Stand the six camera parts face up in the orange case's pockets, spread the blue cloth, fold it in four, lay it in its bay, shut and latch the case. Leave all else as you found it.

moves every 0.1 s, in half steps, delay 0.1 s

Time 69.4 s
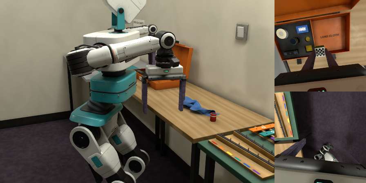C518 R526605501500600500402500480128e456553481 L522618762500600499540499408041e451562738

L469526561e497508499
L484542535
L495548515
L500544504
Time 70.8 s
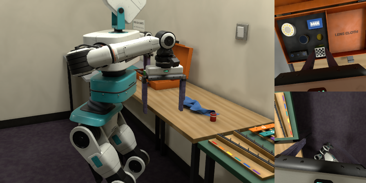C518 R526605501500600500402500480128e456552481 L516633774500600500540500408041e450566737

L499510498
L500510500
L500512500
L500512500
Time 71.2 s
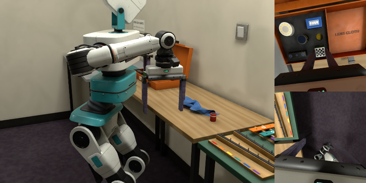C518 R526605501500600500402500480128e456552481 L516635773500600500540500408041e450567737

L500510500
L500510500
L500510500
L500510500
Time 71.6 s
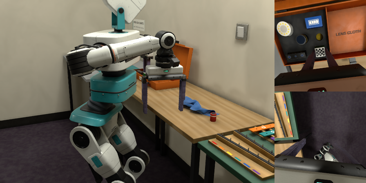C518 R526605501500600500402500480128e456552481 L515638773500600500540500408041e450568737

L500510500
L500508500
L500504500
hold
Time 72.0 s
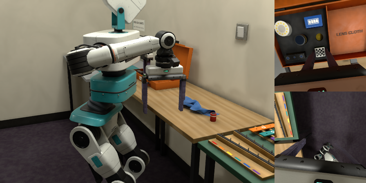C518 R526605501500600500402500480128e456552481 L516640773500600500540500408041e450568737

hold
L500500500500500500510
L500500500500500500507
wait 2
L500494500
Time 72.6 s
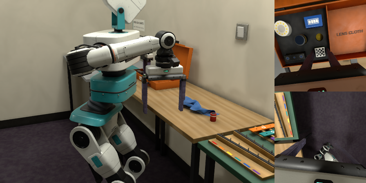C518 R526605501500600500402500480128e456552481 L516640773500600500540500408051e450568737

L500480500
L499462498e497494499
L501448497
L505444491498500501510
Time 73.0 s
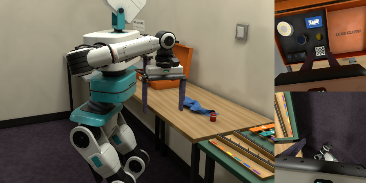C518 R526605501500600500402500480128e456553481 L516634773500600501540500408048e449566737

L512448478
L523460456
L537478428
L550492408e513504510
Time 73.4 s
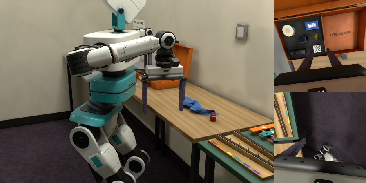C518 R526605501500600500402500480128e456553481 L519624766500600500540500408058e451563738

L557498396
L557500392
L556502390
L557502392e557504528
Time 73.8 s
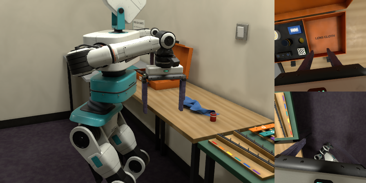C518 R526605501500600500402500480128e456552481 L532623743499600501540501408058e459562742

L554500391e572504528
L554500391e590500528
L554500389e603500524
L554500389
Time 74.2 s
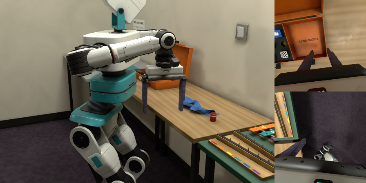C518 R526605501500600500402500480128e456552481 L543623718499600501540501408058e479562748

L554500389
L551500388
L548500387
L548500387
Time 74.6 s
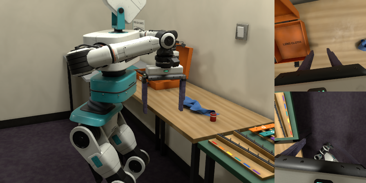C518 R526605501500600500402500480128e456552481 L555623693499600501540501408058e509562747

L546500386
L544500387
L544500387
L544500387e609502418
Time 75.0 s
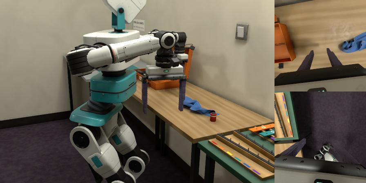C518 R526605501500600500402500480128e456552481 L565623668499600500540501408058e538565733

L543500385e596496413
L543498385
L541498385
L541500385
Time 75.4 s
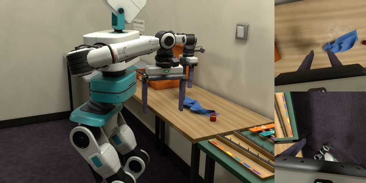C518 R526605501500600500402500480128e456552481 L574623642499600501540501408058e558564711

L541500385
L541500385
L540500384
L540500384e520492388
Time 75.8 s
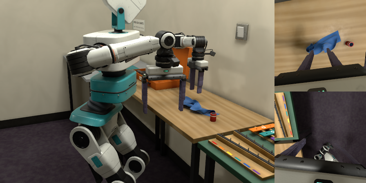C518 R526605501500600500402500480128e456552481 L582623616498600501540501408058e568565685

L541500385e511490385
L540500388e498490386
L538502398
L532508415
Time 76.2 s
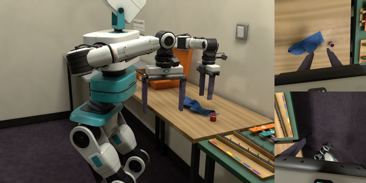C518 R526605501500600500402500480128e456553481 L590623591498600500540501408058e568563658

L525524444
L516536472
L509540490
L506532498
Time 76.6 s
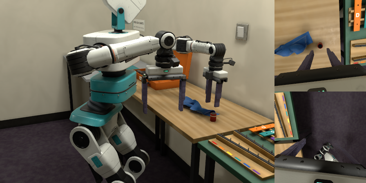C518 R526605501500600500402500480128e456553481 L594629580499600500540501408058e565566649

L503516501
hold
hold
hold
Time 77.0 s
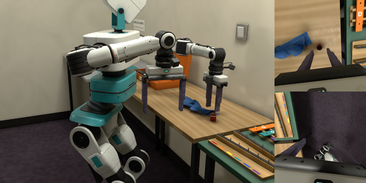C518 R526605501500600500402500480128e456553481 L594632580500600500540500408058e565567649

hold
L506514504
L510528509
L510536509
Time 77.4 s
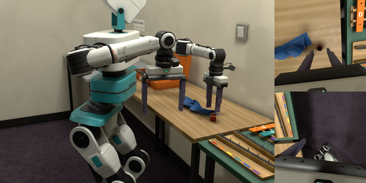C518 R526605501500600500402500480128e456553481 L595635581500600500540500408058e565568650

L507538506501500497500
L503536503
L501532502
L500518500
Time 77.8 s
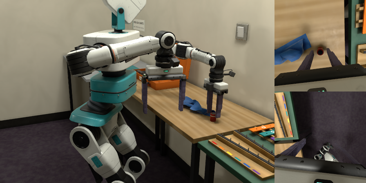C518 R526605501500600500402500480128e456553481 L596643582501600500540500408058e565572650

hold
hold
L500500500500500500464
hold
hold
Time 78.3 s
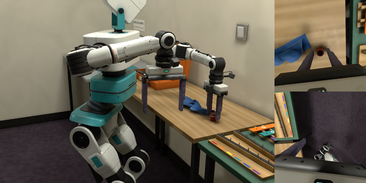C518 R526605501500600500402500480128e456553481 L596643581501600500540500408057e565573650

hold
hold
hold
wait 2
L500482500499500503500
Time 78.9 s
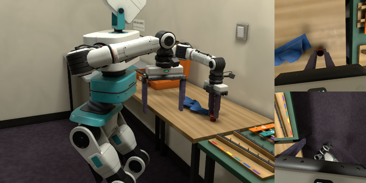C518 R526605501500600500402500480128e456553481 L596643581501600500540500408029e565573650

L499466498e502476504
L500452500
L500442500
L501438502
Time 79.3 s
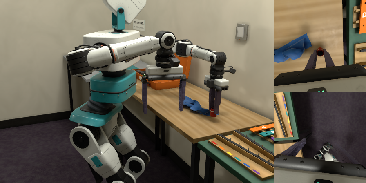C518 R526605501500600500402500480128e456553481 L596633581500600500540500408029e566567650

L498442505
L495444515
L491450530
L481466560
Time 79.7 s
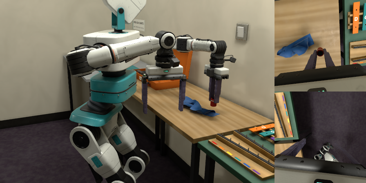C518 R526605501500600500402500480128e456553481 L595621585500600500540500408029e567562654

L473482585e514492596
L468494604
L464500612
L461502616
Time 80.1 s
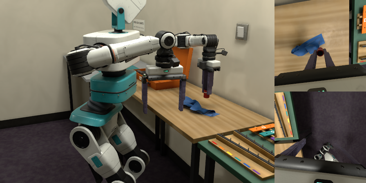C518 R526605501500600500402500480128e456553481 L588619606501600499540499408029e569562679

L461502616
L461502616
L461502616e458496608
L461500614
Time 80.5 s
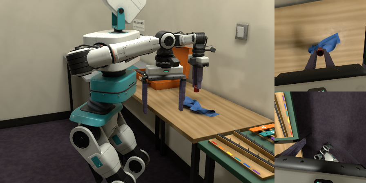C518 R526605501500600500402500480128e456553481 L580619632500600499540499408029e562563705

L461500616
L461502616
L461502616
L461500616
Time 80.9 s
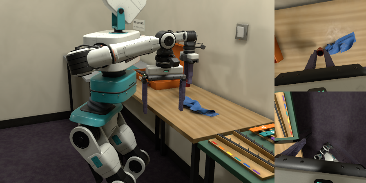C518 R526605501500600500402500480128e456553481 L571619657500600499540499408029e545563727

L461500616
L461502616
L461502616
L463500615
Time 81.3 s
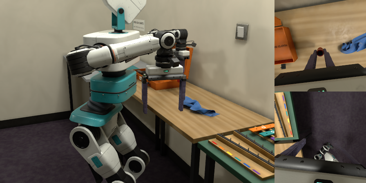C518 R526605501500600500402500480128e456553481 L563619683500600499540499408029e520563744

L463500615
L461500614e379500522
L461500614e385504511
L462500613e395504502
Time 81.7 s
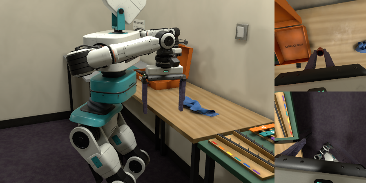C518 R526605501500600500402500480128e456553481 L555619708500600499540499408029e492563749

L463500615e407504495
L462500613
L461500614
L461500614
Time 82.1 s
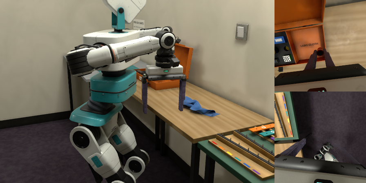C518 R526605501500600500402500480128e456552481 L546619734500600499540499408029e473563747

L463500615e456502488
L463500615e468504490
L462500613e478502494
L464500610
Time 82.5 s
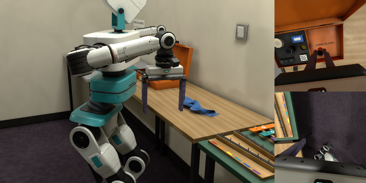C518 R526605501500600500402500480128e456552481 L537619759500600499540499408029e465564745

L469504602
L476516577
L483528553
L493538529
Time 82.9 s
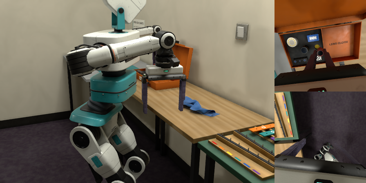C518 R526605501500600500402500480128e456552481 L531623777500600499540499408029e465563745

L499546513
L502544504
L501534502
L500518500
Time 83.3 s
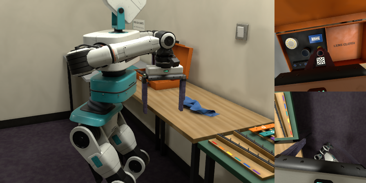C518 R526605501500600500402500480128e456552481 L531632779500600500540500408029e465565745

hold
hold
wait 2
L500502500e500506500
L500506500e500508500
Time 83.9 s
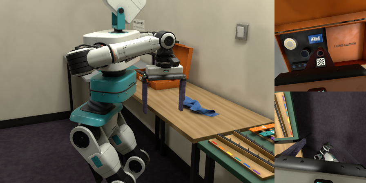C518 R526605501500600500402500480128e456553481 L531633778500600500540500408029e464566745

L497510499e500506500
L497510499
L500510500
L500512500
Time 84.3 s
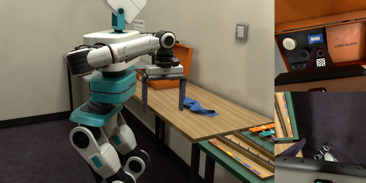C518 R526605501500600500402500480128e456553481 L531635778500600500540500408029e464567745

L500512500
L500510500
L500510500
L500510500
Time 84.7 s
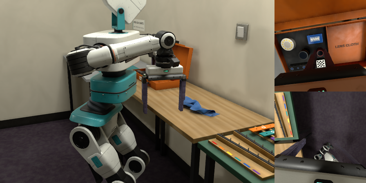C518 R526605501500600500402500480128e456553481 L531638778500600500540500408029e464567745

L500510500
L500510500
L500506500
L500502500
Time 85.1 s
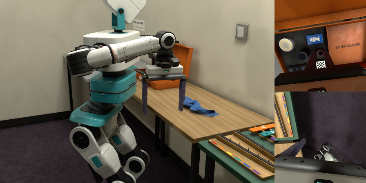C518 R526605501500600500402500480128e456553481 L531640778500600500540500408029e464568745

hold
hold
L500500500500500500510
L500500500500500500507
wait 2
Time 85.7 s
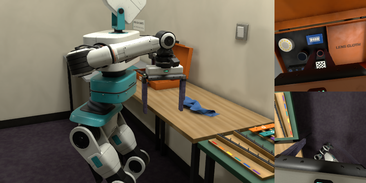C518 R526605501500600500402500480128e456553481 L531640778500600500540500408038e464568745

L500494500
L500478500
L500462500
L500448500
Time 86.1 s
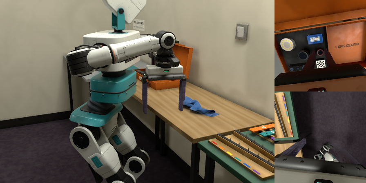C518 R526605501500600500402500480128e456553481 L531635778500600500540500408036e464566745

L499442498
L501440493500502500500e500492500
L507444480
L517456456500504500500
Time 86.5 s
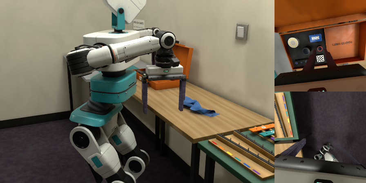C518 R526605501500600500402500480128e456552481 L531622776500600500539500408036e464564745

L525472431498506501500
L535488407498506501500
L542498392500508500500
L542500383500510500500e521506509
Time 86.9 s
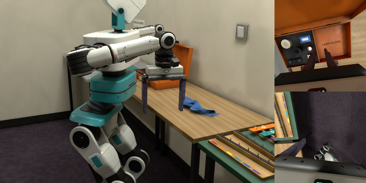C518 R526605501500600500402500480128e456552481 L539618757500600501535501406036e465563745

L542500381497510499500e535506511
L542500383497510499500e547502513
L542500381498510501500e563502515
L542500381498510501500
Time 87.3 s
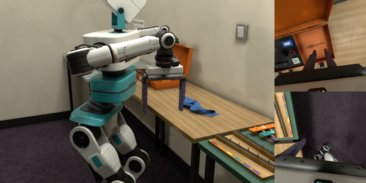C518 R526605501500600500402500480128e456552481 L548618731500600501527501404036e476563748

L540500382497508499500
L539500380497508499500
L538500378497510499500
L536500379497510499500
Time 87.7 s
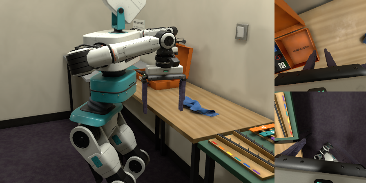C518 R526605501500600500402500480128e456552481 L556618704500600501521501402036e498562749

L532500379498510501500
L530500379498510501500
L527500378497510499500
L527500378497510499500
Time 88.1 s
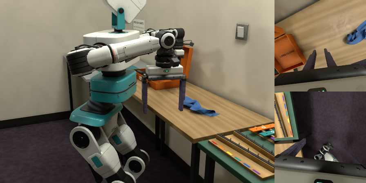C518 R526605501500600500402500480128e456552481 L562618677500600501513501401036e526563741

Re500502500 L527500378497508499500e616498426
L525500377497508499500
L523498382497510499500
L519500390497510499500
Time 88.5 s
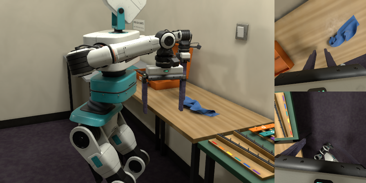C518 R526605501500600500402500480128e456553481 L568618650500600500506500400036e551563722

L516500409497508499500
L512500434
L508500462499502498500
L504500483
